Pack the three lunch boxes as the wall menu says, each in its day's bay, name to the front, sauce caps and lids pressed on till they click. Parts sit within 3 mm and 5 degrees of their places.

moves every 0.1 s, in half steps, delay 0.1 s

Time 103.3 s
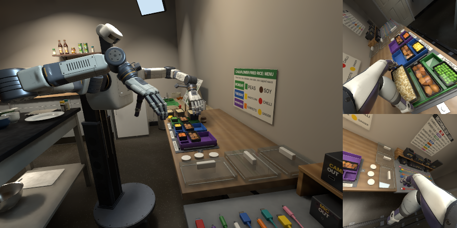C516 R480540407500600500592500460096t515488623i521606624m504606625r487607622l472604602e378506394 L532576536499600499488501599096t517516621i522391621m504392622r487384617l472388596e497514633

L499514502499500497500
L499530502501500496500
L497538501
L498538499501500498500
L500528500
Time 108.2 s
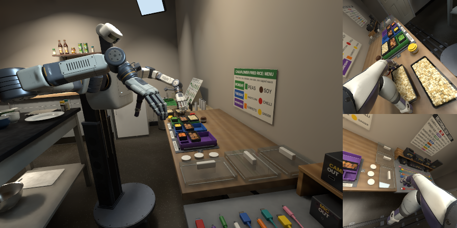C516 R480540407500600500592500460096t515488623i521606624m504606625r487607622l472604602e377505394 L512588594500600498481502598096t515517621i522391621m503392622r487384616l472388596e450513666

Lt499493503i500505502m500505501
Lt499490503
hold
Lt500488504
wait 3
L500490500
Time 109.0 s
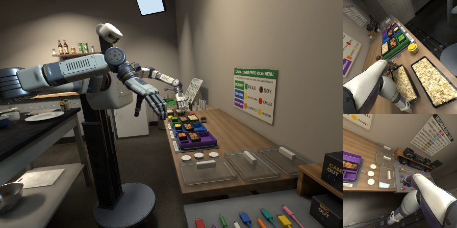C516 R480540407500600500592500460096t515488623i521606624m504606625r487607622l472604602e377505394 L512587594500600498481501598096t515516621i522391621m503391622r487384616l472388596e450513666

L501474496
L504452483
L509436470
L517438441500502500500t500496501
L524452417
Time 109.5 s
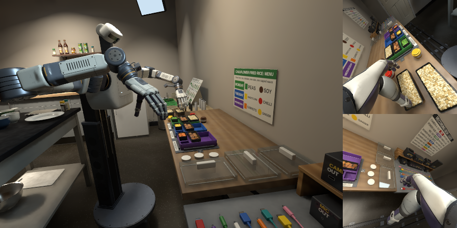C516 R480540407500600500592500460096t515488623i521606624m504606625r487607622l472604602e377505394 L513578591500600498481502598096t515506625i522395623m504395623r487384616l472388596e450512666

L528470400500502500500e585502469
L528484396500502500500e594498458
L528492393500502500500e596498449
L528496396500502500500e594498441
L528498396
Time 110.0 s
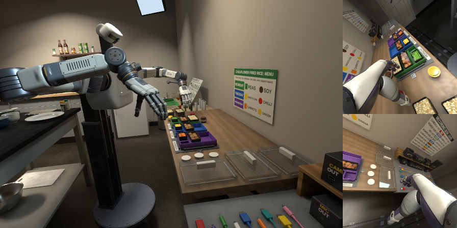C516 R480540407500600500592500460096t515488623i521606624m504606625r487607622l472604602e378505394 L519571565499600499483501599094t515504625i522395623m504395623r487384616l472388596e472512657

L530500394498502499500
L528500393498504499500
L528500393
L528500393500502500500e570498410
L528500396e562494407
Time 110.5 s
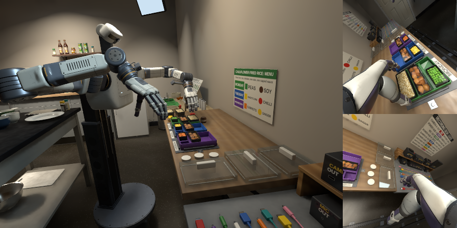C516 R480540407500600500592500460096t515488623i521606624m504606625r487607622l472604602e378505393 L527571534499600499486501599094t515504625i522395623m504395623r487384616l472388596e498512632

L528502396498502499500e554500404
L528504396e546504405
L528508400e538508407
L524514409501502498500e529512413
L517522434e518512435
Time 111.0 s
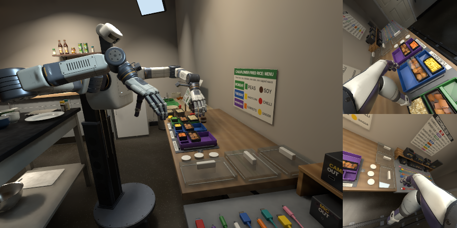C516 R480540407500600500592500460096t515488623i521606624m504606625r487607622l472604602e378505394 L534572507499600499487501599094t515504625i522395623m504395623r487384616l472388596e509514606

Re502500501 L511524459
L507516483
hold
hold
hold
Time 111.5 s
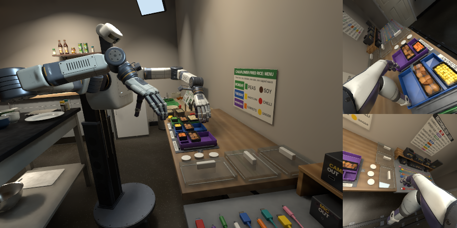C516 R480540407500600500592500460096t515488623i521606624m504606625r487607622l472604602e377505394 L536576499499600499488501599094t515504625i522395623m504395623r487384616l472388596e510515600

Lt500510497i499496500m500495501r500505503l500505503
Lt500517492i499490496m500489497r500499500l500499500
Lt500516493r500499500
hold
Lr500499499
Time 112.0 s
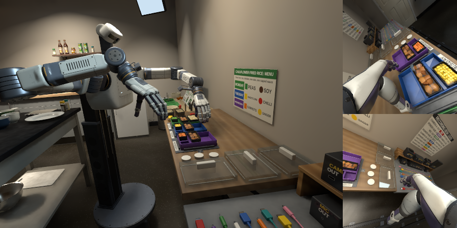C516 R480540407500600500592500460096t515488623i521606624m504606625r487607622l472604602e377505394 L536576499499600499488501599096t515518620i521387620m503386621r487385617l472388597e510515600

hold
L500498500
L500484500
L500468500
L500458500
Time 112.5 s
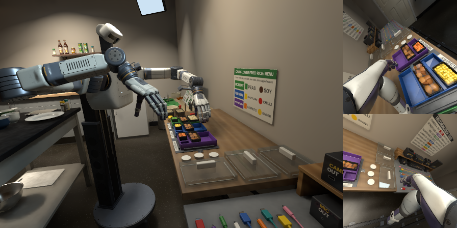C516 R480540407500600500592500460096t515488623i521606624m504606625r487607622l472604602e377505394 L536575499499600499488501599096t515521618i521385619m503385620r487384616l472387596e510514600

L500462500
L500476500
hold
hold
hold
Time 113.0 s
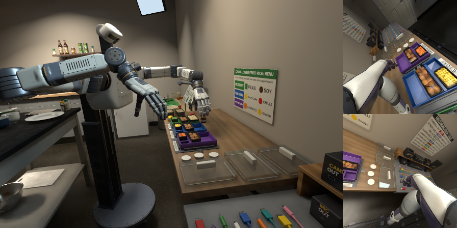C516 R480540407500600500592500460096t515488623i521606624m504606625r487607622l472604602e377505394 L536567499500600499488501599096t515521618i521385619m503384620r487384616l472387596e510511601

B501498499
B504491497
B507481494
L501502496500500500500 B510470492
B514461489
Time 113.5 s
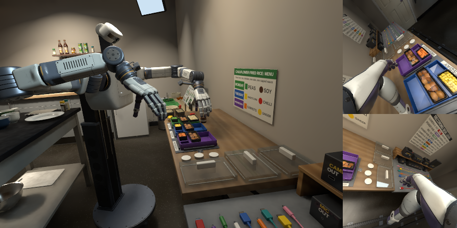C516 R479540401500600499591499459096t515488623i521606624m504606625r487607622l472604602e377505390 L536567493499600499489501599096t515521618i521385619m503384620r487384616l472387596e511511596

B518454486
L501500496 B521447484
B523443483
B525440482
B526438481
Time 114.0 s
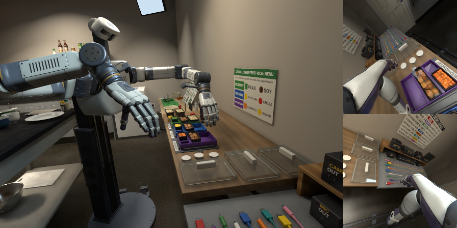C516 R475540367500600500589500454096t515488623i521606624m504606625r487607622l472604602e373505364 L537567455499600499495501600096t515521618i521385619m503384620r487384616l472387596e518511563

B527437481
B528440481
B528444482
B526449484
B523455486
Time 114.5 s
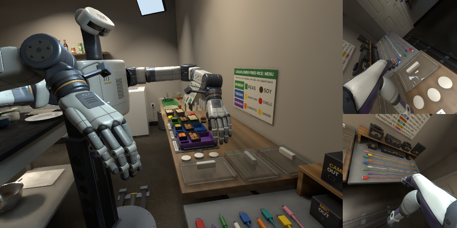C516 R469540326500600500585500448096t515488623i521606624m504606625r487607622l472604602e367505331 L538567410499600499502501600096t515521618i521385619m503384620r487384616l472387596e526511519

B520462488
B516470490
B511479493
B506489496
hold
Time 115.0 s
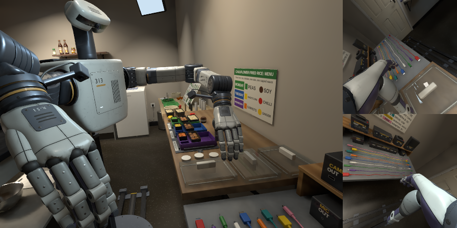C516 R466541305500600500584500445096t515488623i521606624m504606625r487607622l472604602e363505311 L538567386499600499505501600096t515521618i521385619m503384620r487384616l472387596e530511492

hold
hold
hold
hold
hold
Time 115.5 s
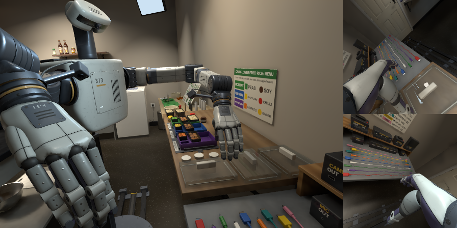C516 R466540305500600500583500445096t515488623i521606624m504606625r487607622l472604602e363505310 L538567386499600499505501600096t515521618i521385619m503384620r487384616l472387596e530511491

hold
hold
L496500519
L493500541
L492500572
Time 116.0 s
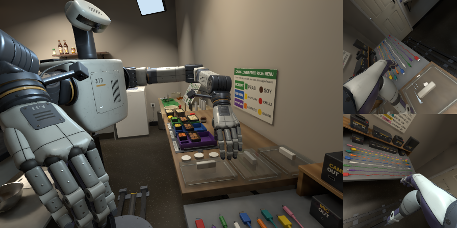C516 R466540305500600500583500445096t515488623i521606624m504606625r487607622l472604602e363505310 L537567390500600499505501600096t515521618i521385619m503384620r487384616l472387596e530511496

L488500594
L485500609500498500500e479496605
L483500612e471494609
L483500612502498501500e461498609
L483500612502496501500e452500605
